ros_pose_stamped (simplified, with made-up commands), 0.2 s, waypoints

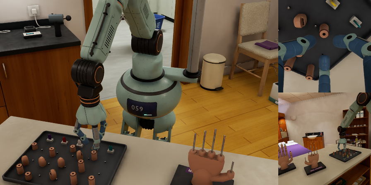R 495 -60 85, 1 0 -100, -12 99 0, 30, tips 0 -23 147, 20 11 146, -20 11 146. Base. Camera 1192 267 684, -85 -21 -48, -25 97 1
pose: {position: {x: 0.4948, y: -0.0602, z: 0.0846}, orientation: {x: -0.060, y: 0.998, z: 0.001, w: 0.003}}
gripper: {position: 0.0299}
thumb: {thumb_x: 0.0000, thumb_y: -0.0232, thumb_z: 0.1467}
index: {index_x: 0.0199, index_y: 0.0112, index_z: 0.1461}
middle: {middle_x: -0.0199, middle_y: 0.0112, middle_z: 0.1461}
base: {forward: 0.0000, left: 0.0000, turn_left: 0.000}

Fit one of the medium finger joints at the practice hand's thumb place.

pose: {position: {x: 0.4932, y: -0.0622, z: 0.0651}, orientation: {x: -0.060, y: 0.998, z: 0.000, w: -0.002}}
gripper: {position: 0.0305}
thumb: {thumb_x: 0.0000, thumb_y: -0.0235, thumb_z: 0.1460}
index: {index_x: 0.0203, index_y: 0.0113, index_z: 0.1463}
middle: {middle_x: -0.0203, middle_y: 0.0113, middle_z: 0.1463}
base: {forward: 0.0000, left: -0.0001, turn_left: 0.000}
